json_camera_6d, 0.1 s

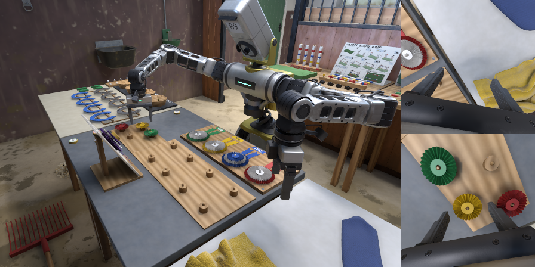R -282 -64 1183, 0 89 45, -96 13 -26, 78. L 208 125 650, 0 89 45, -6 45 -89, 95. Base. Camera 537, 0 -89 -45
{"right": {"position": [-0.282, -0.064, 1.183], "rotation": [0.293, 0.436, -0.851, -0.956, 0.129, -0.264], "gripper": 0.078}, "left": {"position": [0.208, 0.125, 0.650], "rotation": [0.998, 0.030, -0.050, -0.058, 0.448, -0.892], "gripper": 0.095}, "base": [0.000, 0.000, 0.000]}

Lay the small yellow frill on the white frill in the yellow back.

{"right": {"position": [-0.281, -0.052, 1.189], "rotation": [0.285, 0.429, -0.857, -0.958, 0.125, -0.257], "gripper": 0.078}, "left": {"position": [0.208, 0.125, 0.650], "rotation": [0.998, 0.030, -0.050, -0.058, 0.448, -0.892], "gripper": 0.095}, "base": [0.000, 0.000, 0.000]}
